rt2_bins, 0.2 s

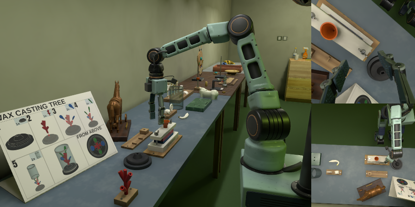R 472 -181 175, 0 0 -100, -70 72 0, 72. Base. Camera 152 875 554, 28 -92 -27, -96 -29 -1

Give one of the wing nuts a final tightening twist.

0 128 128 155 128 127 128 103 128 128 128
